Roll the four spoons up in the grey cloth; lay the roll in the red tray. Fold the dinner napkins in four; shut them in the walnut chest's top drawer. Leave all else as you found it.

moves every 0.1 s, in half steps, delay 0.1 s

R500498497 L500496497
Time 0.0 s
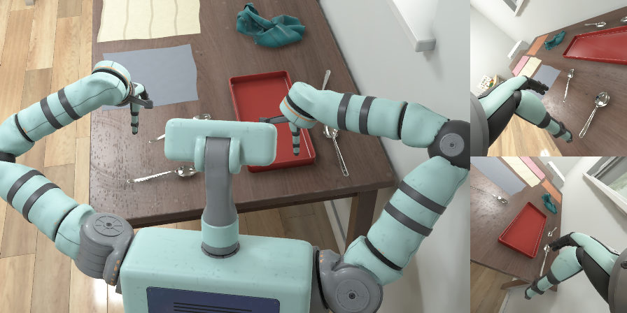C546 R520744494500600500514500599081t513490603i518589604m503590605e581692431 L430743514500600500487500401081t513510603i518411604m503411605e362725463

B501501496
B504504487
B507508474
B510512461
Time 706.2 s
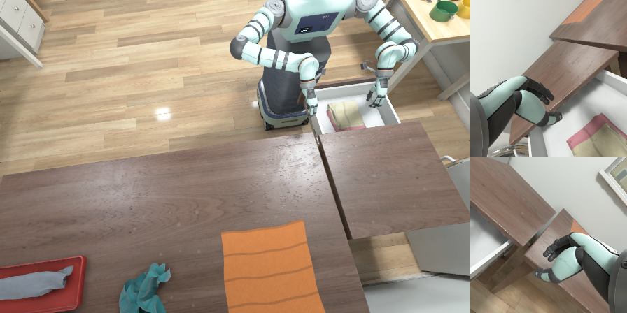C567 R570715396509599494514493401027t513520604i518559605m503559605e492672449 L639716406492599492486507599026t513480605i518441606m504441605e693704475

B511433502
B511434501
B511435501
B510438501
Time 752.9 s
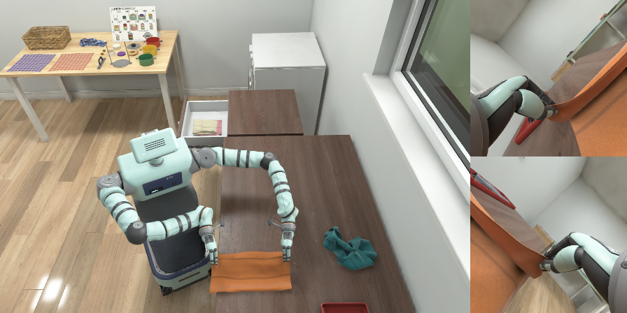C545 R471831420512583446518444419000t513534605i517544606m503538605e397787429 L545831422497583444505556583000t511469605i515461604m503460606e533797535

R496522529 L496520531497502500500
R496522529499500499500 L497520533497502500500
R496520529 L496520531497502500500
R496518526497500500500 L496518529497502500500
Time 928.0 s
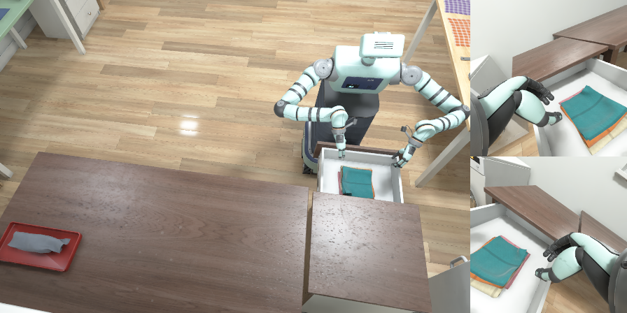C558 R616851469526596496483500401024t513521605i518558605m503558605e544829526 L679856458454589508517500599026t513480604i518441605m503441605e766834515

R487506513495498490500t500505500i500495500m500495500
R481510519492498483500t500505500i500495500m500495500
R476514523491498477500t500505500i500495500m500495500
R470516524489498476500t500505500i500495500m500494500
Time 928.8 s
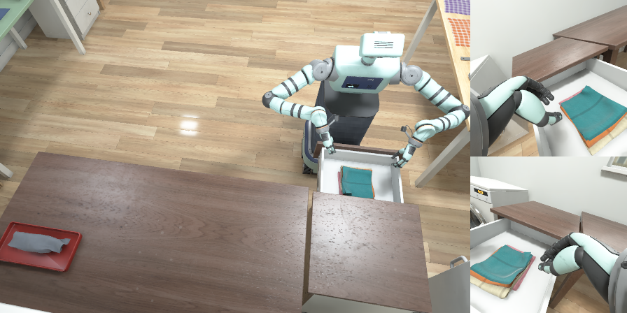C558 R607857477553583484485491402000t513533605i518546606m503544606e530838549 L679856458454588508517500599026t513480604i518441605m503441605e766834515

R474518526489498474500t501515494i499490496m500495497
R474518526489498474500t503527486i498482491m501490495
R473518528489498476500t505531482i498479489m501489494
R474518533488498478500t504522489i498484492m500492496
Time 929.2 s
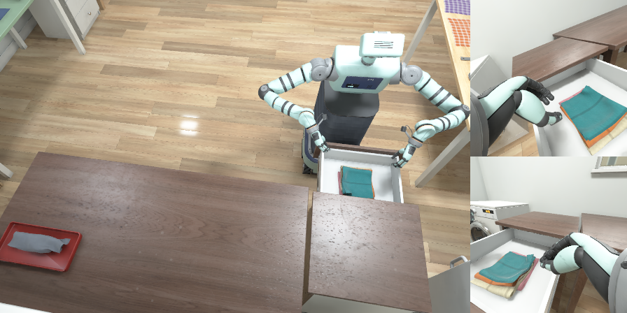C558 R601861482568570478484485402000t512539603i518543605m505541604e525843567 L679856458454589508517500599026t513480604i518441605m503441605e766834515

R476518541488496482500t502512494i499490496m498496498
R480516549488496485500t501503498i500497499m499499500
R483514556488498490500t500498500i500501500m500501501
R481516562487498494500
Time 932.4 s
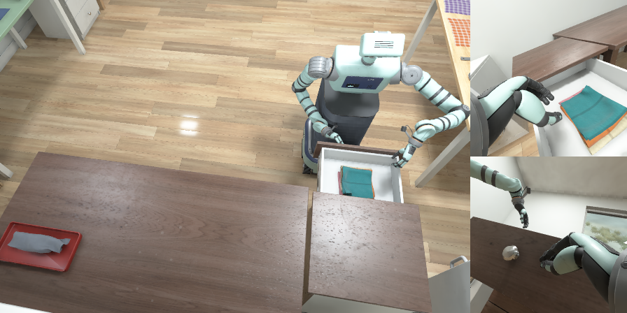C558 R634897508554535424492412454000t512537603i519544606m503541605e581885616 L679856458454589508517500599026t513480604i518441605m503441605e766834515

Ri499498499
hold
hold
Rm501500500
hold
R497498501
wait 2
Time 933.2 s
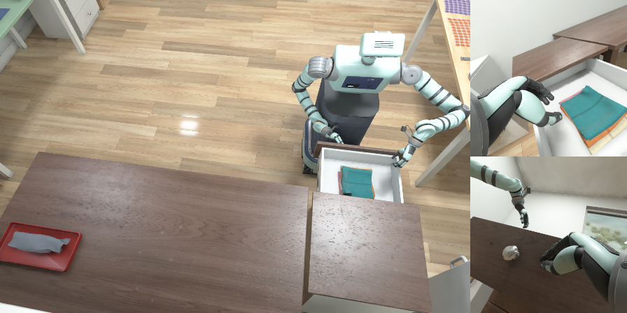C558 R634897508554535424492412453000t512537603i518544606m503541605e581885616 L679856458454589508517500599026t513480604i518441605m503441605e766834515

Rt500501499
Ri500498499
hold
R498498499499502502500
R499498494
R498496492
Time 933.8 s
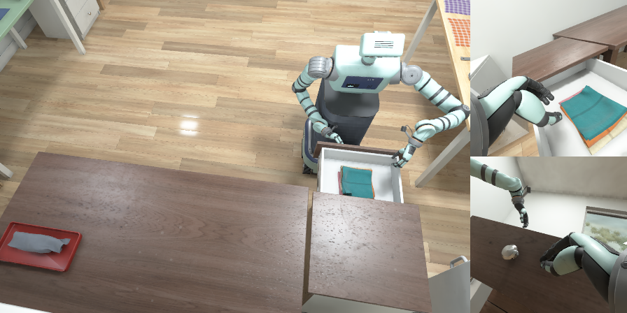C558 R633897508553536423492412454000t512537603i518544605m504541605e581885616 L679856458454589508517500599026t513480604i518441605m503441605e766834515

R498496489
R497498486500502500500
R496498483
R496498483499502502500
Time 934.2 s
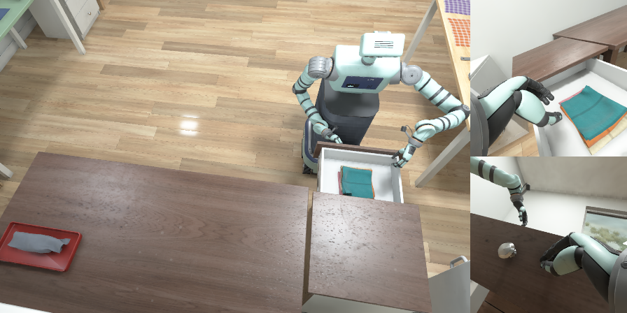C558 R633897504552535423492412454000t512537603i518544605m504541605e582886613 L679856458454589508517500599026t513480604i518441605m503441605e766834515

R496498481
R495500475501504503500m499502501
R493502467t500502499
R492504461500502500500
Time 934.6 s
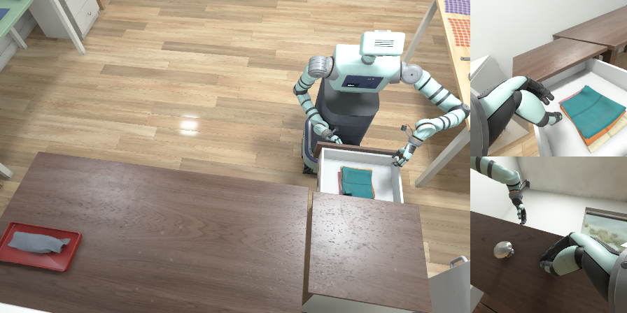C558 R633896502550536421492411455000t513535603i518543605m504536602e583887611 L679855459454588507517500599026t513480604i518441605m503441605e766834515

R491504463500502500500m499506503
R491504466502502501500
R493502470502502501500t500502499
R494502477i500498499
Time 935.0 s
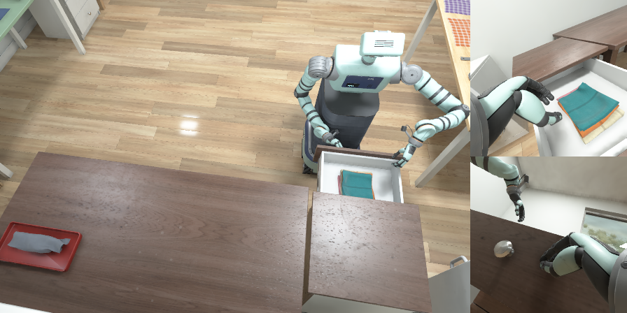C558 R632897496549535420492411456000t513535603i518543605m504535602e584889607 L679856458454588508517500599026t513480604i518441605m503441605e766834515

R495502482
Rm498507503
hold
Rt500502499
hold
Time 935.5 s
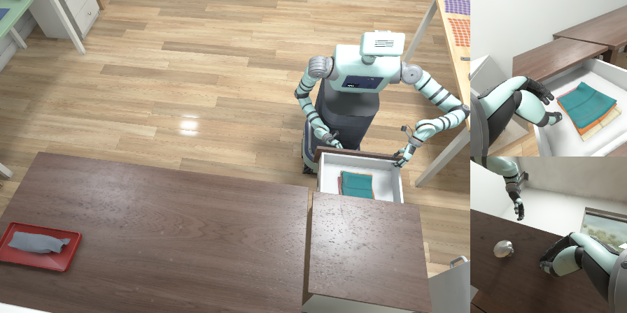C558 R632897495548535420492411456000t513535603i518543605m504535601e585890605 L679856458454588508517500599026t513480604i518441605m503441605e766834515

R494504487
R492504483
R492504478502502501500
R491504473i499498500
R491504466500502500500
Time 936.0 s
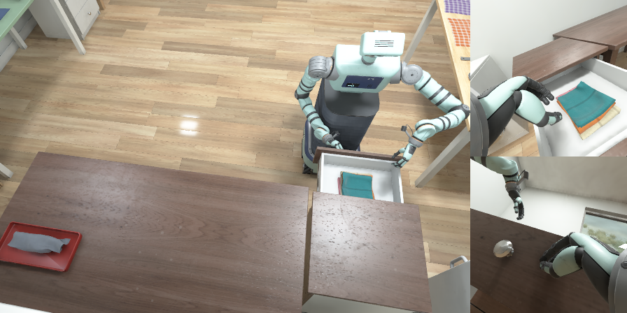C558 R631897493547536419492411456000t513535603i518543605m504534601e585890604 L679856458454588508517500599026t513480604i518441605m503441605e766834515

R489504457500502500500
R488502452502504501500
R488502449501504503500i500498499
R489504450501504503500m498509505
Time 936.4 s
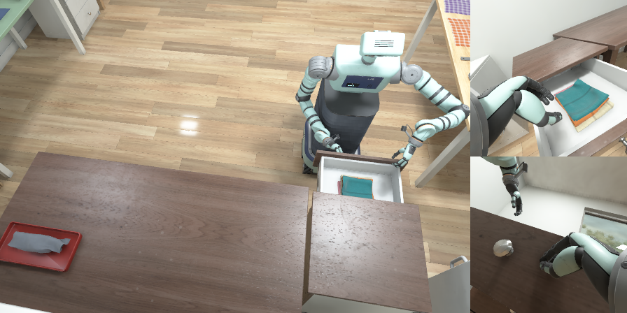C558 R630897487545536418492410457000t513534603i518543605m504534601e587891599 L679855458454588508517500599026t513480604i518441605m503441605e766834514

R489502450501504503500t501502499
R488502449502504501500
R488502449502504501500
R488504449501504503500
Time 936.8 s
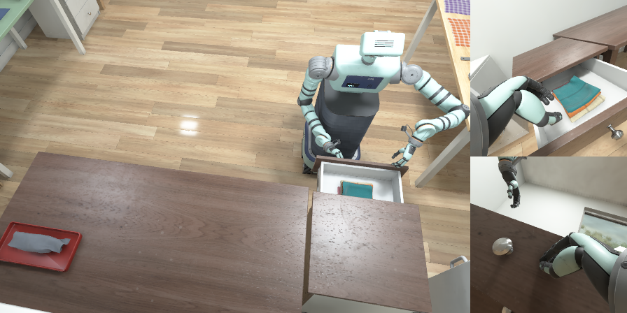C558 R629897478542536416492410457000t514534602i518542605m504533601e589893592 L679855458454588508517500599026t513480604i518441605m503441605e766834515

R489504450499504502500
R489502450499504502500
R488502449501504503500
R488502449501504503500
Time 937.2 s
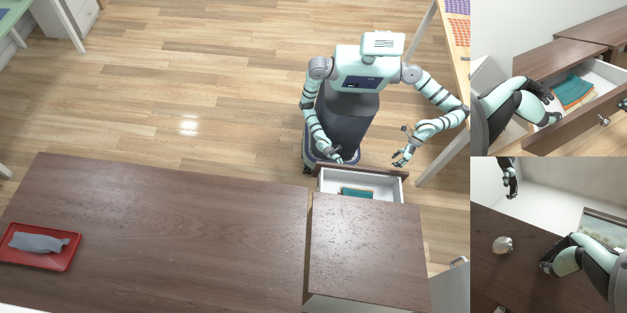C558 R627897469538536415493409459000t514534602i518542605m504533601e591893584 L679855458454589508517500599026t513480604i518441605m503441605e766834515

R489502450
R489502450502504501500t500502499
R488502449501506503500
R488502449
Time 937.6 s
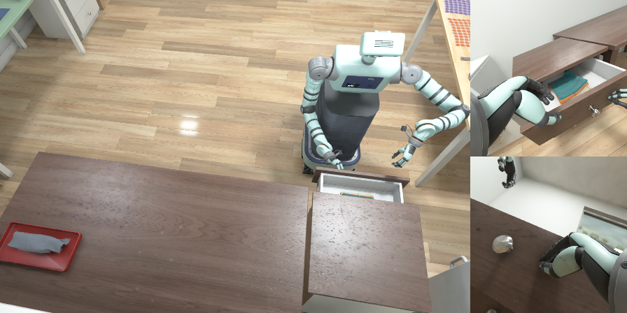C558 R626897460535536414493409459000t514534602i518541605m504533601e592893576 L679855458454589508517500599026t513480604i518441605m503441605e766834515

R488502449501504503500m497509505
R489502450501504503500
R489502450499504502500
R487502451499506502500t500502499i500501500
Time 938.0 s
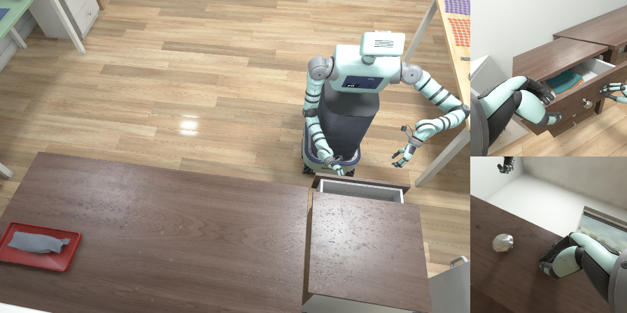C558 R625897451532536412493409460000t513533602i518541604m504534601e594892568 L679855458454589508517500599026t513480604i518441605m503441605e766834515

R487502451501506503500
R487502451
R488502452501504503500i500501501
R487502454
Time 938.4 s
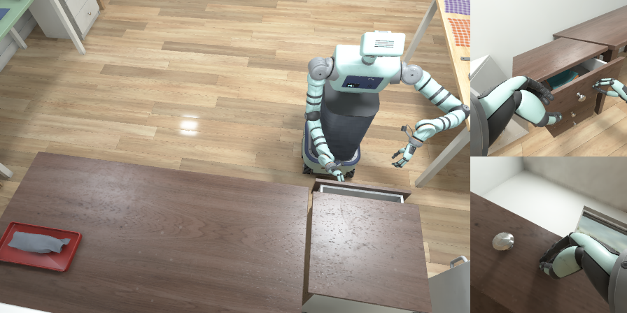C558 R623897443529536411493408461000t513533602i518541604m504534601e596890560 L679856458454588508517500599026t513480604i518441605m503441605e766834515

R488500456500504500500
R490500460500504500500t500502499
R490500465499504502500
R490500467501504503500t500502499i500502501
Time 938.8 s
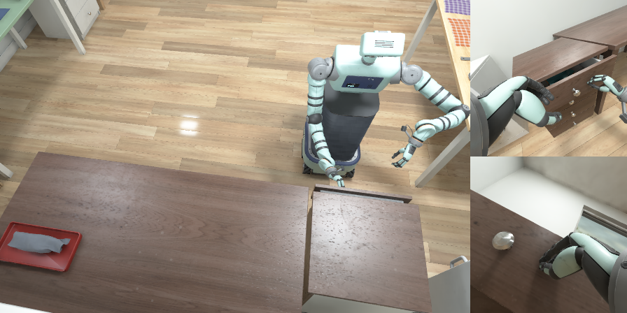C558 R622897435526535410493408462000t513533602i518540604m504534601e597887552 L679856458454588508517500599026t513480604i518441605m503441605e766834515

R490500467i500503501m498509504
R490500467499504502500t500502499
R490500467
R491500470
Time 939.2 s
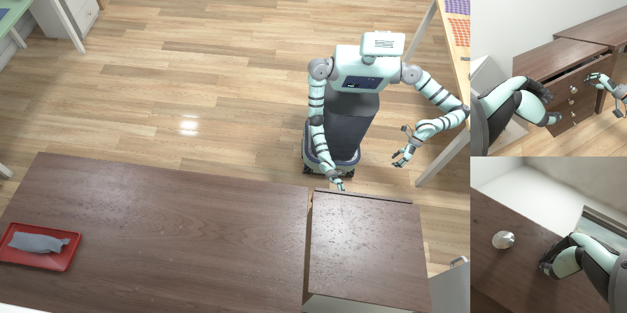C558 R621897430523535409493408462000t513532602i518539604m504535601e598884547 L679855458454588508517500599026t513480604i518441605m503441605e766834515

R492500476502502501500t500501499i501503501
R492500478
R493500481
R494500484499502502500i500504501
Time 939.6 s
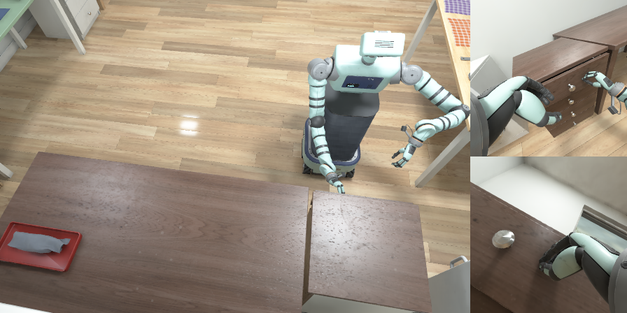C558 R620897427522535409493408462000t513532601i518539604m504535601e599882543 L679855458454588508517500599026t513480604i518441605m503441605e766834515

hold
hold
hold
Re507496490
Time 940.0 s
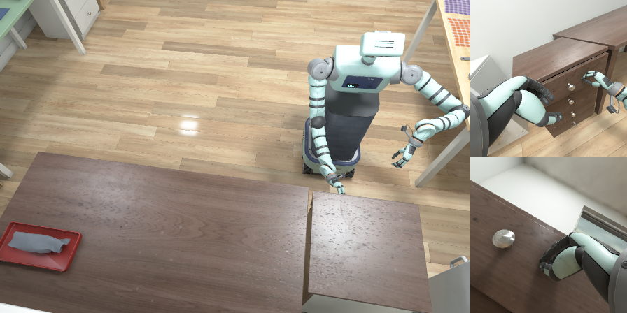C558 R620897426521535409494407463000t513532601i518540604m504535601e599881542 L679856458454588508517500599026t513480604i518441605m503441605e766834515

Re518496490
Re523492491
Re525488487
Ri501504502e525488487
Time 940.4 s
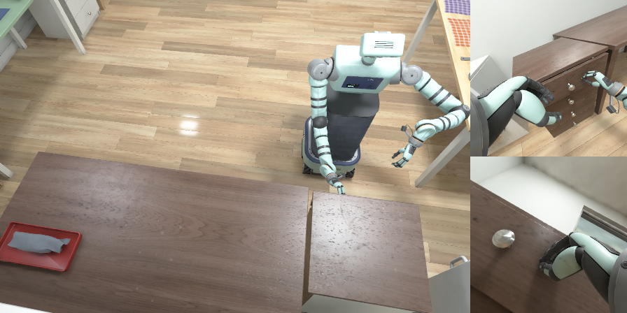C558 R620897426521535409494407463000t513532601i518540603m504534601e602882542 L679855458454588508517500599026t513480604i518441605m503441605e766834514

Re523488486
R494500487
R494500484
R493500481
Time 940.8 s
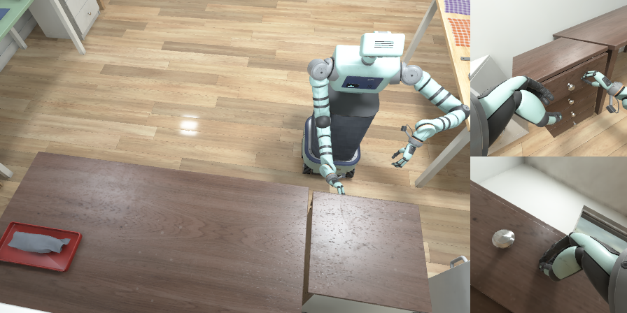C558 R620897425521535409494407463000t513532601i518539604m504535601e607881542 L679855458454588508517500599026t513480604i518441605m503441605e766834514

R493500481502502501500
R493500481
R493500481500502500500
R493500481
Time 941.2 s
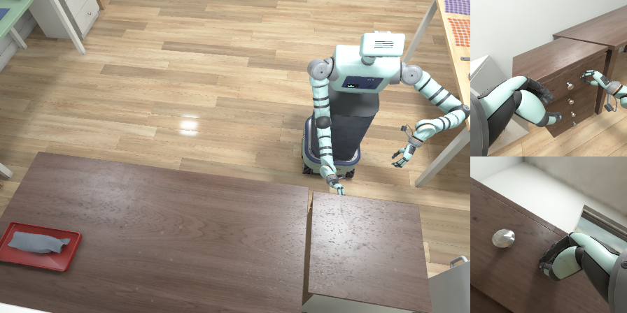C558 R620897423520535409494407463000t513532601i518539604m504535601e607880540 L679855458454588508517500599026t513480604i518441605m503441605e766834514

R493500481t500501500
R493500481
R493500481502502501500
R495500482
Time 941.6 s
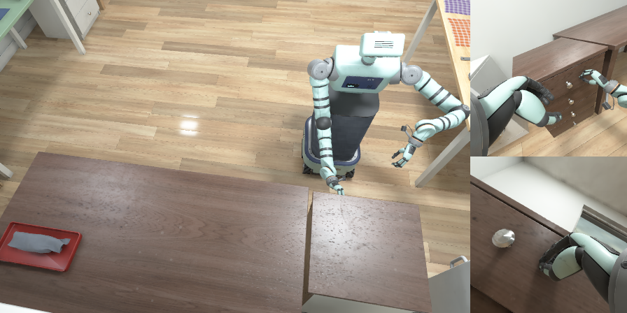C558 R619897421520535408493407463000t513532601i518540604m504535601e607878537 L679855458454588508517500599026t513480604i518441605m503441605e766834514

R494498484
R494500484m498507504
R493500481
R493498481
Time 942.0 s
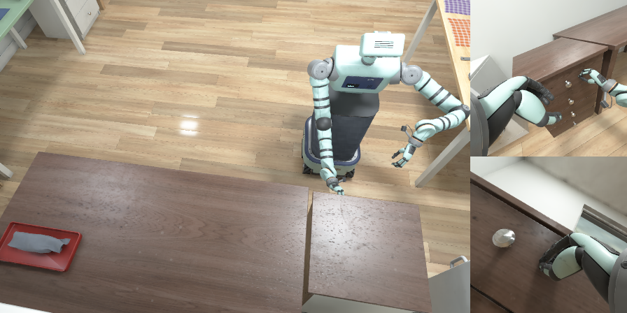C558 R619897419519535408493407463000t513532602i518540604m504535601e606876534 L679855458454588508517500599026t513480604i518441605m503441605e766834514

R494500484
R497500501500500500500
Rt500501499i501506502
hold
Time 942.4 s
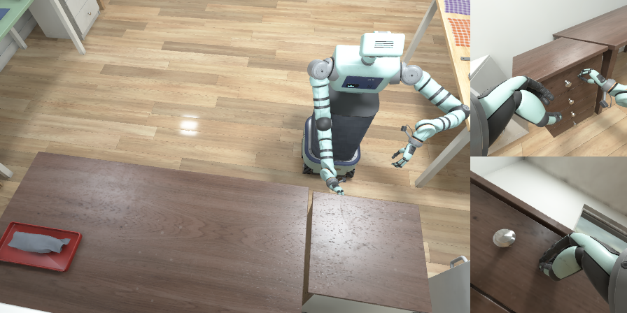C558 R619897419519535408493407463000t513532602i518541604m503536602e606875533 L679856458454588508517500599026t513480604i518441605m503441605e766834514

Ri500503501
hold
Rt499501500m499505503
R496496500t499499501i501504502m499507504 Lt500504500i500496500m500495500
R497496508t499489502i501514503m499517505 Lt500510500i500490500m500490500
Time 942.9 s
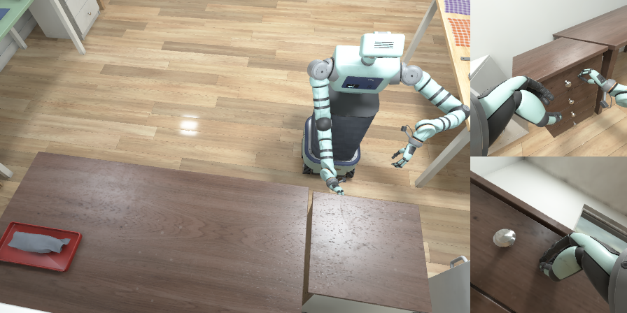C558 R619897419519535408493407463000t513532601i518541604m503536602e606876534 L679856458454588508517500599026t513480604i518441605m503441605e766834515

R499496521500498500500t499472502i503528503m497531505 Lt500515500i500485500m500485500
R501494539500496500500t499468501i501532501m498536503e489532543 Lt500514500i500487500m500487500
R506494554501494498500t500477500i499524499m499527501e482538557 Lt500509500
R508494562500492496500i498512498m502517498e479538562
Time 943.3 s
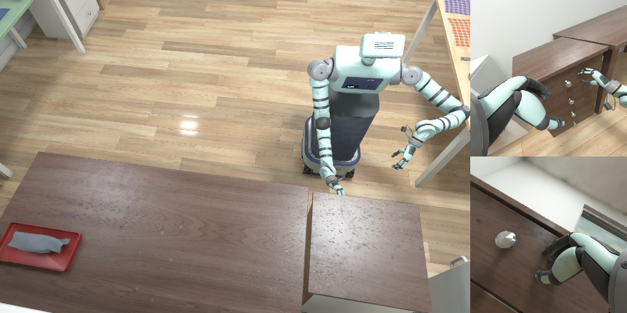C558 R619897423520536409494408462040t512510604i520565608m501562607e606880541 L679856458454588508517500599053t513493605i518428606m503428605e766834515

R505492563499494497500t500498500m502506499e475534560
R505492563501494498500i499501499e473528561
R504488564502494497500t500501501m501499500e471524560
R501486565502496497500e474520559
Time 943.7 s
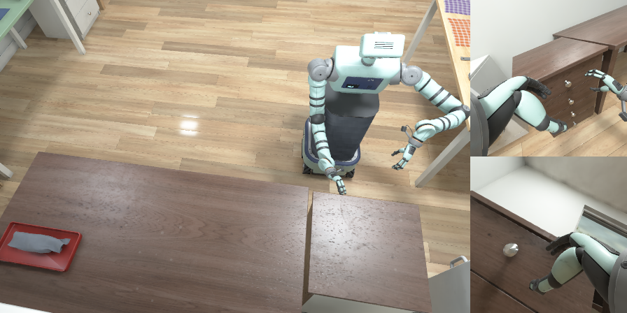C558 R621897437525537411494408461064t512501604i518576606m503577605e601888556 L679856458454588508517500599060t513497605i518425605m503424605e766834515

R501486565501496498500t501501500
R499484564501496498500i500499500
R499482564502496497500
R499484564502496497500t500501500
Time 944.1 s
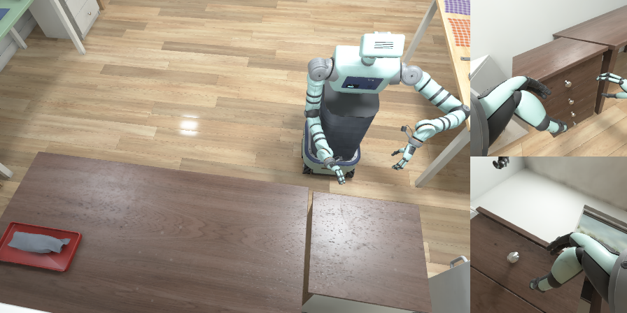C558 R621894451528538412493409458062t512502604i518576605m503576605e596893570 L679856458454588508517500599060t513497605i518425605m503424605e766834515

R500484562502496497500t500501501
R500484559502496497500
R500486552501496498500
R500490536
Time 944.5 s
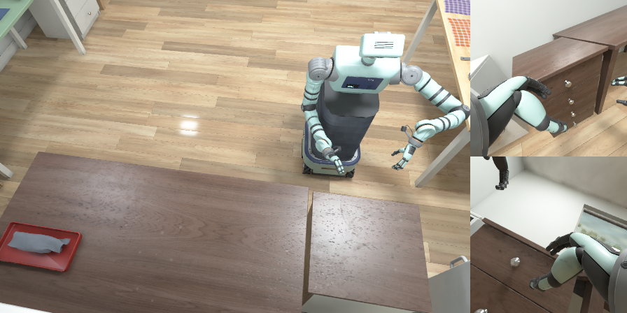C558 R622891465532540414493411456061t512502604i518576605m503576605e593894584 L679856458454588508517500599060t513497605i518425605m503424605e766834515

R500494522
hold
hold
R499496502
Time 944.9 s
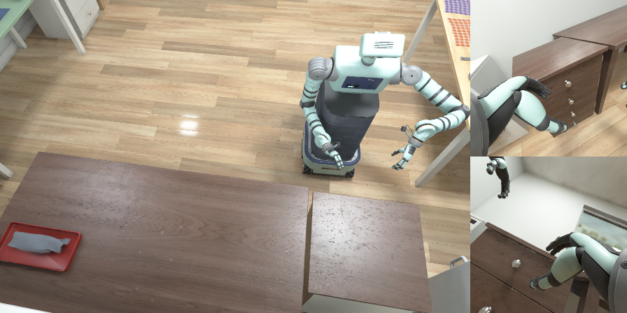C558 R622890470532540414493411456061t513503605i518576605m503576605e592893589 L679856458454588508517500599060t513497605i518425605m503424605e766834515

hold
hold
hold
hold
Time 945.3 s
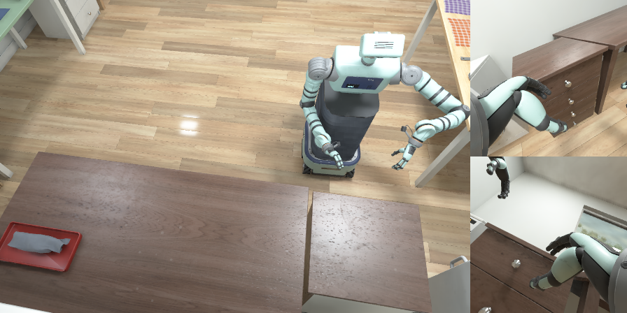C558 R622890470532540414493411456061t513503605i518576605m503576605e592893589 L679856458454589508517500599060t513497605i518425605m503424605e766834515

hold
hold
hold
hold
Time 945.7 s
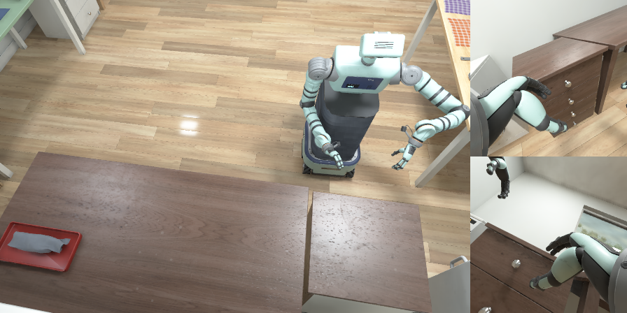C558 R622890470532540414493411456061t513503605i518576605m503576605e592893589 L679856458454589508517500599060t513497605i518425605m503424605e766834515

done
